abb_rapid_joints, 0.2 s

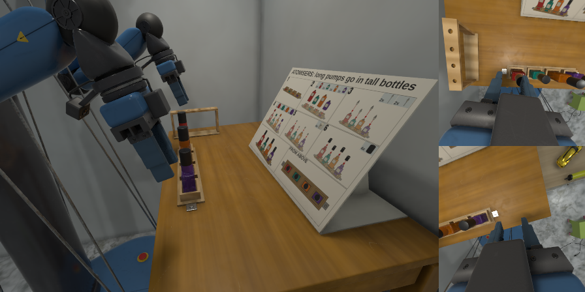R joints 7 -31 142 0 -93 0, 300 -243 153, 30 -4 -95, -12 -99 0, 41. L joints -18 -20 141 -3 -104 10, 341 144 186, 31 -4 -95, -12 -99 0, 41. Torso joints 709. Base. Camera 341 -562 315, 14 91 -40, 98 -18 -5
T_ROB_R: MoveAbsJ [6.9,-31.2,141.8,-0.2,-93.1,0.2], vmax, fine, tool0;
T_ROB_R: g_MoveTo 40.7;
T_ROB_L: MoveAbsJ [-18.0,-19.8,141.3,-3.3,-103.5,9.8], vmax, fine, tool0;
T_ROB_L: g_MoveTo 40.9;
Set_torso [709.0];
Set_base [0.0,0.0,0.0];

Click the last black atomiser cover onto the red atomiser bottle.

T_ROB_L: MoveAbsJ [-8.5,-20.8,140.2,-2.3,-101.7,6.0], vmax, fine, tool0;
Set_base [0.1,0.1,0.0];
